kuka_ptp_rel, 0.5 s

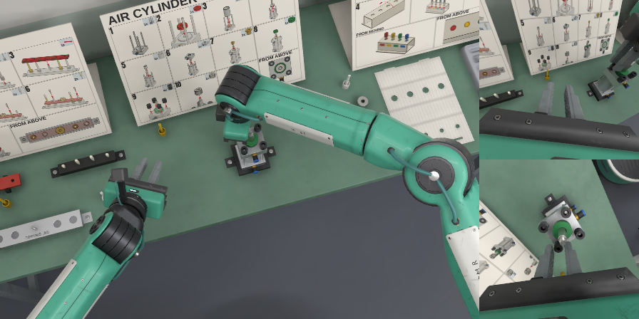R joints 104 -3 -120 52 -59 75 162, 722 48 150, 0 1 -100, -91 42 0, 19. L joints 86 62 -91 111 -123 36 35, 684 245 190, 72 -40 -57, -49 -87 -1, 19. Torso joints 592. Camera 291 169 1373, 29 -8 -95, -28 -96 0

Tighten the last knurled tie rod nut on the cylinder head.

R: PTP_REL {A1 -1.64, A2 0.64, A3 5.35, A4 -1.07, A5 -4.95, A6 3.26, A7 -46.39}
